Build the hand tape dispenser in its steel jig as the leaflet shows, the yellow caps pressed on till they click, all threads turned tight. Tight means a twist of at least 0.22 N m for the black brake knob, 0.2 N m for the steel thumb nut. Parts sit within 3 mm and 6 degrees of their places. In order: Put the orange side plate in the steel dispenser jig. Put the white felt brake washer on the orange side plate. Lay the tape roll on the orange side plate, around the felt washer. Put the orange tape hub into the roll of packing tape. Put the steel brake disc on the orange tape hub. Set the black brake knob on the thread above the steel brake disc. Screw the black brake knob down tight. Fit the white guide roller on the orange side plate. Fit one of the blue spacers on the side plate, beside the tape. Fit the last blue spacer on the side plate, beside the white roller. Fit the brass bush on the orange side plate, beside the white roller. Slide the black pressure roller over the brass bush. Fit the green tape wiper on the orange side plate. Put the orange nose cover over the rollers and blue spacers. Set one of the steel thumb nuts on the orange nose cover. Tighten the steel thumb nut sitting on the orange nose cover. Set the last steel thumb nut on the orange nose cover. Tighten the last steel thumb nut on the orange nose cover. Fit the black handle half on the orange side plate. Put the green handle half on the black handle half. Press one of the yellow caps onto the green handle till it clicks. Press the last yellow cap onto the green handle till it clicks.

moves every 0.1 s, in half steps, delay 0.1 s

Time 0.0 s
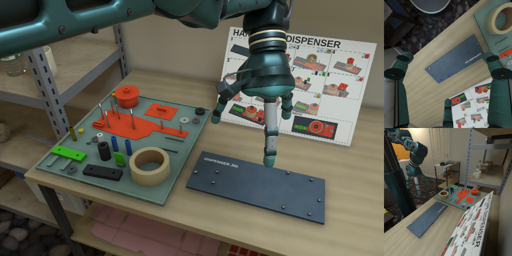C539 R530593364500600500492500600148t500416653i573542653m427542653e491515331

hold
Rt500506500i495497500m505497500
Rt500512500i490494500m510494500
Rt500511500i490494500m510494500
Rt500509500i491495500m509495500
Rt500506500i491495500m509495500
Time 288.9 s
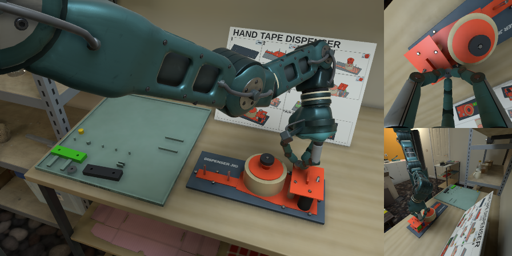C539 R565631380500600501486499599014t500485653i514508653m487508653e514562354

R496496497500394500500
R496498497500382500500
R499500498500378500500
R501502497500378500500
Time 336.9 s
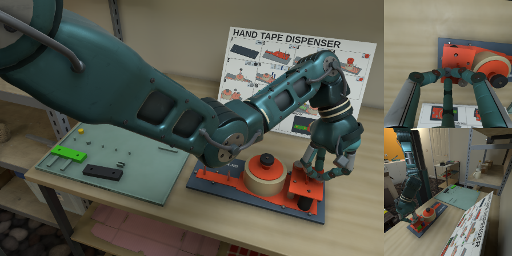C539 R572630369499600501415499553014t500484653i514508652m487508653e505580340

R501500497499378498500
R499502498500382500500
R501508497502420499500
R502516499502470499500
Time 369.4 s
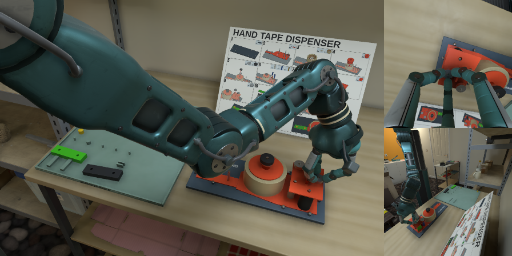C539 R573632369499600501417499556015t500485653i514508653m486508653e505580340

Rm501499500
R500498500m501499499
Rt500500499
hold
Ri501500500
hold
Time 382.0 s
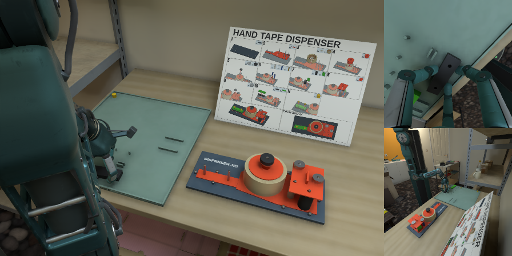C539 R440649387500600500476500403039t500468653i521512654m476514652e460600309

Rt500517494i486491492m517490493
Rt500521492i480488489m521488490
Ri482489490m517489491
Rt500520492i486490492m513492493
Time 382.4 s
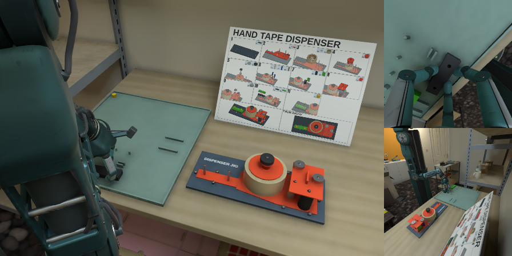C539 R440649387500600500476500403028t500468653i515509650m485509650e460600309

Ri486492492m513492493
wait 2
R500496500
R500484500e499482503
R498468501e499466503
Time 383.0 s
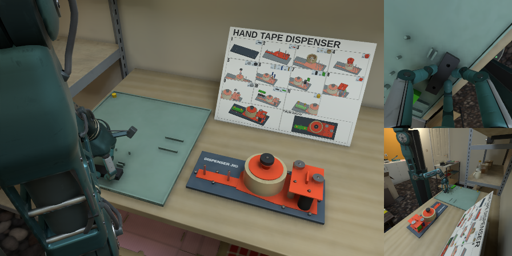C539 R440649387500600500476500403027t500467653i514508649m486508649e460600309

R498462501e499460503
R500470500e500468500
hold
hold
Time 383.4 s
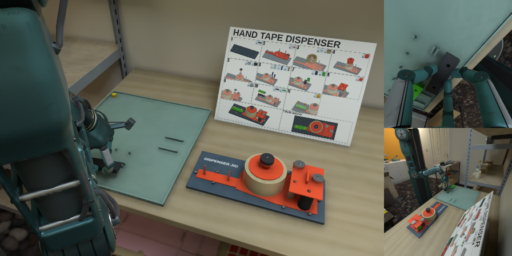C539 R440642387500600500476500403027t500467653i514508649m486508649e460593309

hold
hold
hold
R500484504500502500500
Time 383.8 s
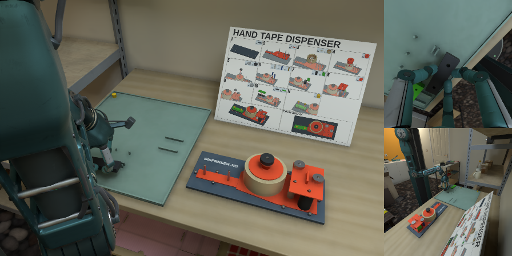C539 R440642387500600500476500403027t500467653i514508649m486508649e460592309

R500468513500508500500i488492493m511492493
R503456528500522500500
R507454539500538500500
R511464553500554500500
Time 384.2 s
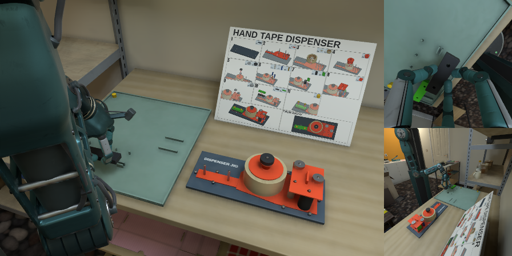C539 R440635391500600500465500406027t500467653i514508649m486508649e459592313

R517482559497564499500i488492493m511492493
R521492559497570499500i488492493m511492493
R525496557499572498500i488491493m511492493
R528498553499574498500i488491493m511492493
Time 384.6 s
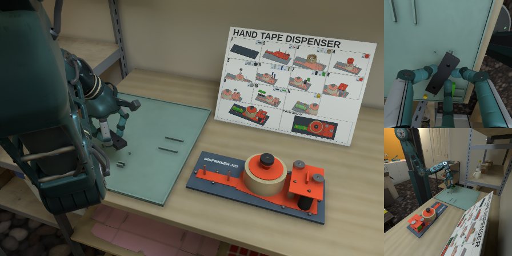C539 R444631403499600499426499433027t500467653i514508649m486508649e453589329

R528500551496574497500i488491493m511492493
R531500547502574499500i488491493m511492493
R532498544509572500500i489491493m511492493
R535498538517570502500i489491493m511492493
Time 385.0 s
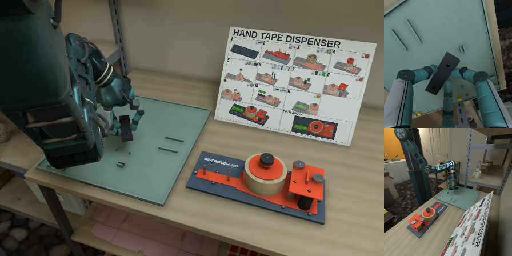C539 R451631414499600500402499481027t500467653i514508650m486508649e450583346

R536498535522570504500i489491493m511492493
R536500531526568507500i489491493m511491493
R537500528528566510500i489491493m511491493
R537500524531564513500i489491493m511491493
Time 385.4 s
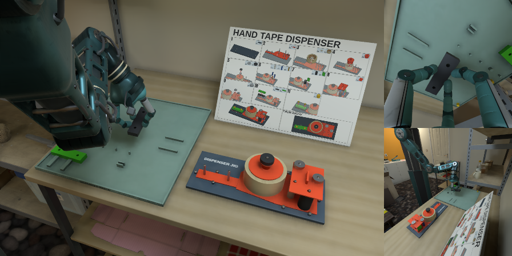C539 R458631421499599517405494532027t500467653i514508650m486508649e453579352

R536500522535564516500i489491493m510491493
R539502518532564517500i489491493m510491493
R541500517526564520500i489491493m510491493
R542498516524566524500i489491493m510491493
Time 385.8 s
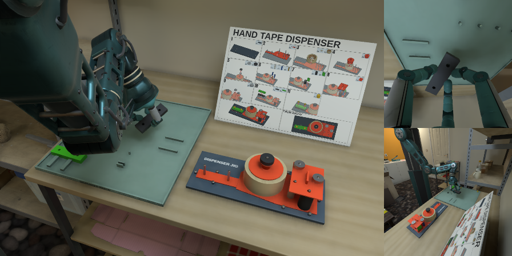C539 R467631427502591541436469571027t500467653i514508650m486508649e459581350

R543500514520566526500i489491493m510491493
R546502510515566528500i489491493m510491493
R547500507514566531500i489491493m510491493
R547500505512566532500i489490493m510491493
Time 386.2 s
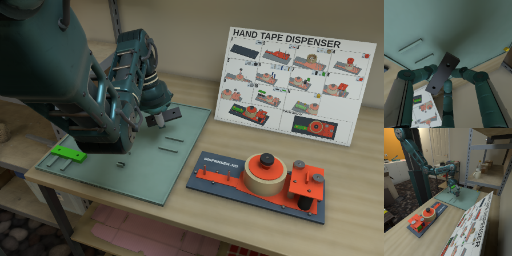C539 R476631430506587550478453585027t500467653i514508650m486508649e463581350

R546500501509566531500i489490493m510491493
R546498498508566532500i489490493m510491493
R546498497506564533500i489490493m510491493
R546500492504564534500i489490493m510491493
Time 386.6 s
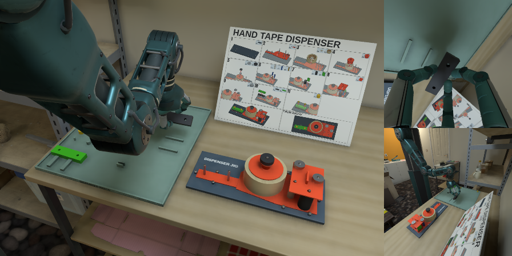C539 R486631430511585551531448579027t500467653i514508650m486508649e470580350

R544500489501566533500i489490493m510491493
R542500485497566533500i489490493m510490493
R541498483491564534500i489490493m510490493
R540498482483564532500i490490493m510490493
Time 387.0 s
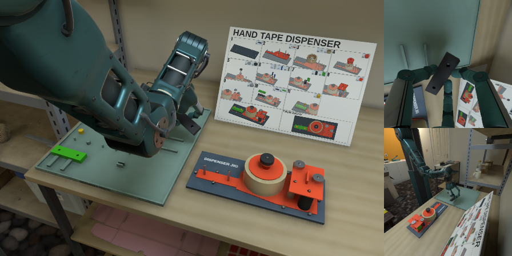C539 R496631427513589543580465549027t500467653i514508650m486508649e478579350

R537498481477562530500t500523491i490490493m510490493
R535500480474562529500i490490493m510490493
R534498478473562525500i490490493m510490493
R532498475472564524500i490490493m510490493
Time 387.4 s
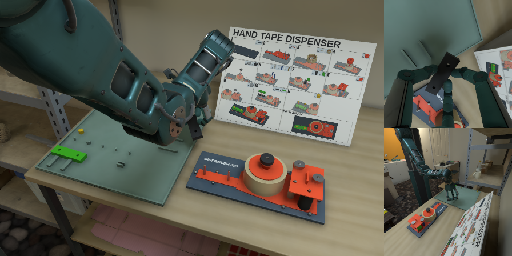C539 R503632422508597524598488516027t500467653i514508650m486508649e484576352

R530498471474566520500i490490493m509490493
R530500466479568516500i490490493m509490493
R528500463483570511500i490489493m509490493
R526500459489572506500i490489493m509490493
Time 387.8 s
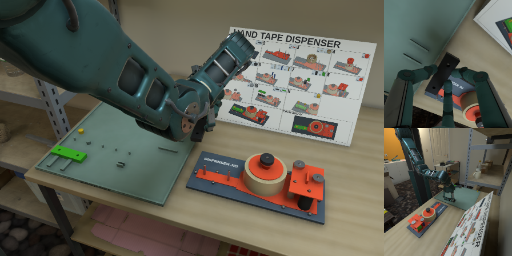C539 R509631416501600504595500468027t500467653i514508650m486508649e489574353

R524500456496574502500i490489493m509490493
R523500452500574500500i490489493m509490494
R519500450500574500500i490489493m509490494
R516500449500574500500i490489493m509490494
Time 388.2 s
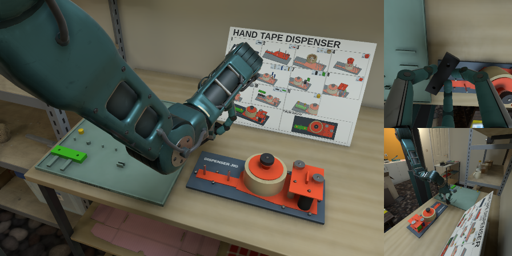C539 R514631406500600500564500423027t500467653i514508650m486508649e487581342

R515500447500574500500i490489493m509490493
R512500444499574498500i490489493m509490493
R507500444499572498500i490489493m509490494
R503500445500568500500i490489493m509490494
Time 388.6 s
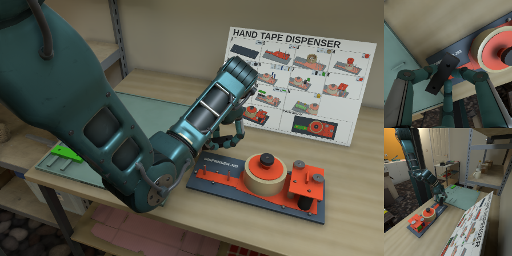C539 R517631394500600500515500401027t500467653i514508650m486508649e479588329

R499498446500562500500i490489493m509490494
R496490453498550501500i490489493m509490494
R493482461498538501500i490489493m509490494
R494480476499524498500i490489493m509490494
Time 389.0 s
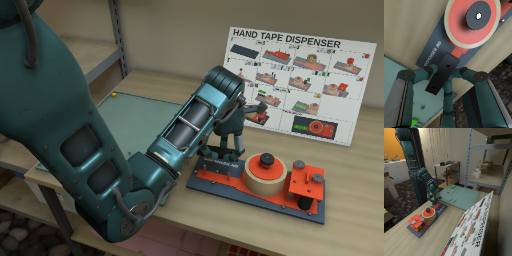C539 R517630384499600501473500404027t500467653i514508650m486508649e471591319

R497484490i491489493m509489494
R499494498i491489493m509489494
R500502500498500501500i491489493m509489494
Ri491489493m508489493
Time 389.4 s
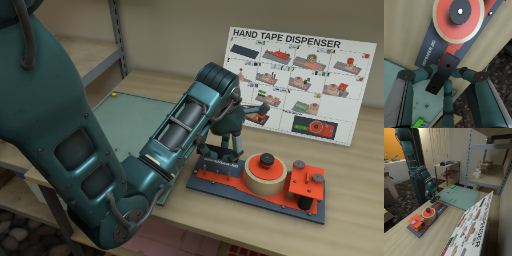C539 R516627381500600501466501406027t500467653i514508650m486508649e469591317

R500502500i491489493m508489493
Ri491489494m508489494
Ri491489493m508489494
Ri491489493m508489494
Ri491489493m508489494
Ri491489493m508489494
R500510500i491489493m508489494e501510502
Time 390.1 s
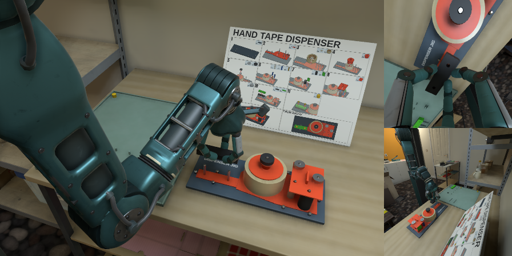C539 R516628381500600500466500406027t500467653i514508650m486508649e469591317

R500524500i491489493m508489494e501524502
R500536500i491489493m508489494e501536502
R500534500i491489493m508489494e501536502
R500522500i491489493m508489494e501524502
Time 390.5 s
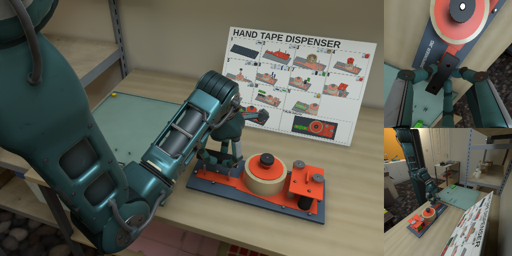C539 R516632381500600500466500406027t500467653i514508650m486508649e469596317

Ri491489494m508489494
Ri491489494m508489494
Ri491489494m508489494
Ri491489493m508489494
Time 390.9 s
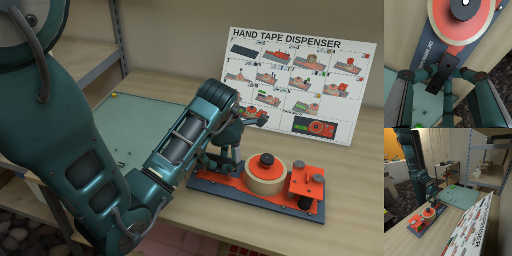C539 R516635381500600500466500406027t500467653i514508650m486508649e469599318

R500500500i491489493m508489494
R499502498502500499500i492489493m508489494
R498506496505500497500i492489493m507489494
R499508494510500497500i492489494m507489494
R499510494i492489494m507489494
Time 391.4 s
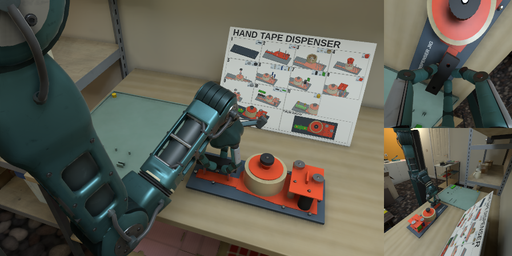C539 R516636381501600503466503406027t500467653i514508649m486508649e468599316

R498512496i492489494m507489494
R500512500i492489494m507489494
R501512502i492489494m507489494
R500512500i492489494m507489494
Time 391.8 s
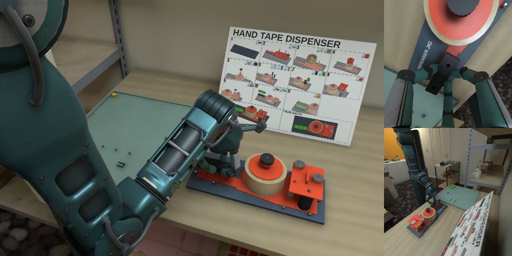C539 R516638381501600505466505406027t500467653i514508649m486508649e467599314

R499512498i492489494m507489495
R500512500i492489494m507489495
R500512500i492489494m507489495
R500512500i492489494m507489495
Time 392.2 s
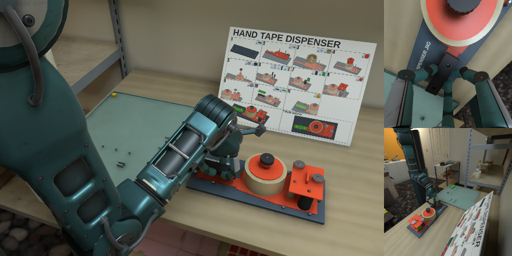C539 R516641380501600505466505406027t500467653i514508649m486508649e466599313

R500512500i492489494m507489494
R500510500i492489494m507489494
R500510500i492489494m507489494
R500510500i492489494m507489495
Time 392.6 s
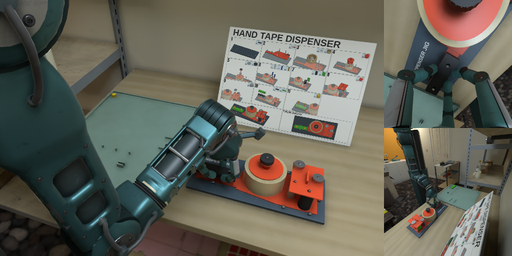C539 R516643380501600505466505406027t500467653i514508649m486508649e466599313

R500512500i492489494m507489495
R500512500i492489494m507489495
R500510500i493489494m507489494
R500508500i493489494m507489494
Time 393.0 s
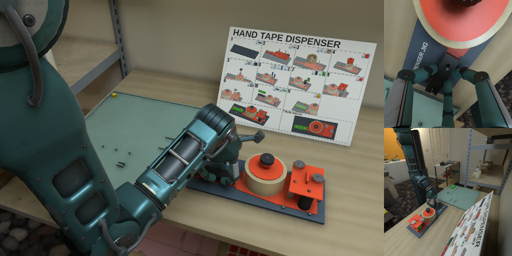C539 R516646380501600505466505406027t500467653i514508649m486508649e466599313

Ri493488494m507489494
Ri493488495m507489495
Ri493488495m506489495
Rt500522492i492491495m507491495
Rt500511497i497495498m503495498
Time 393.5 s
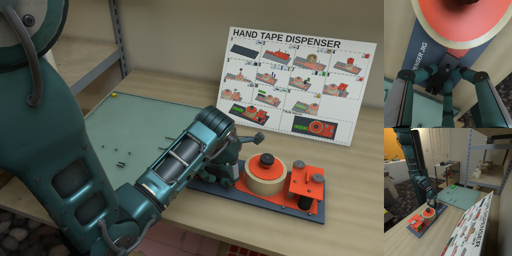C539 R516647380501600505466505406027t500467653i514508650m486508649e465599313

Rt500499500i500500499m500500499
Ri501501500m499501500
Rt500499500i502501500m498501500
Rt500499499i502501500m498501500
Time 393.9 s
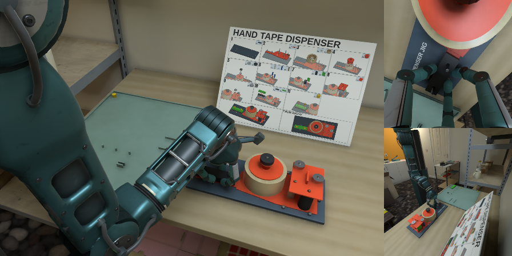C539 R516647380501600505466505406030t500465654i515509650m485509649e465599313

Rt500498499i503502500m497502500
Rt500495499i513507502m488507502
Rt500497499i513508502m486508502
Rt500500499i510506502m490506502
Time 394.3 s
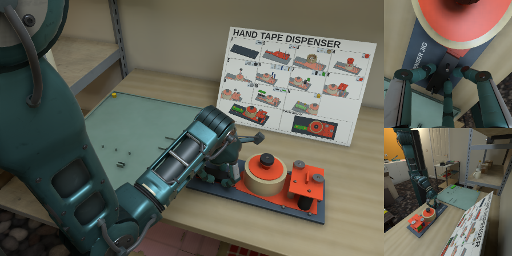C539 R516647380501600505466505406037t500462653i519511650m481511650e465599313

Rt500504500m495503502
Rt500505500i502501501
hold
hold
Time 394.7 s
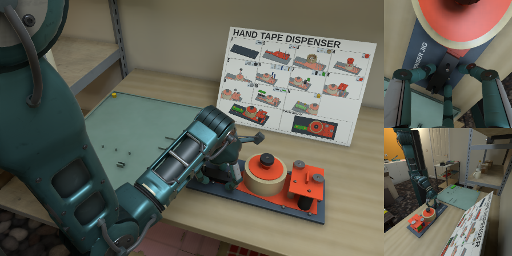C539 R516647380501600505466505406052t500465652i529517652m470517652e465599313

hold
R498486501t500497500i503502500m497502500
R495468498500498500500t500496500i504502500m496502500
R483452498502496499500
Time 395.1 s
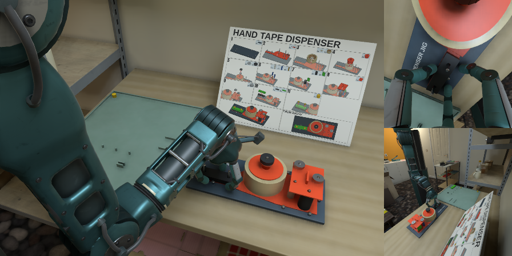C539 R516646380501600505466505406052t500465652i530517652m470517653e465599313

R463446499500492500500
R434456503497482499500
R404472507497474499500
R387488511497468499500
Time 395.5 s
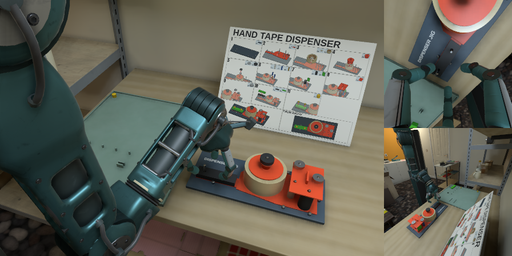C539 R508636380502600505473505404060t500462652i533519652m467519653e464600311

R379498515498462501500
R380500520496460502500
R381500528496460502500
R382500537498460501500
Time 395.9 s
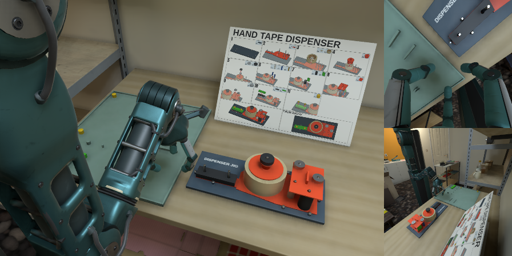C539 R480634384502600503502503400060t500462652i533519652m467519653e461600306

R383502540498460501500
R384500546499462503500
R385500548497464504500
R384500549497468504500
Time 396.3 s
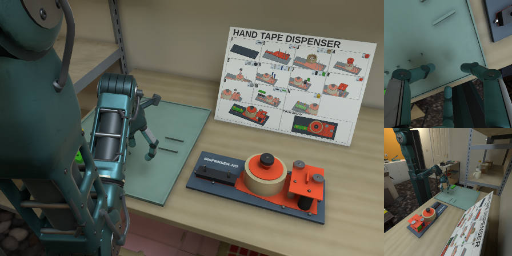C539 R458634391502600502527501404060t500462652i533519652m467519653e461600312

R385500548499470503500
R385500548499472503500
R385500544499472503500
R391502538499476503500
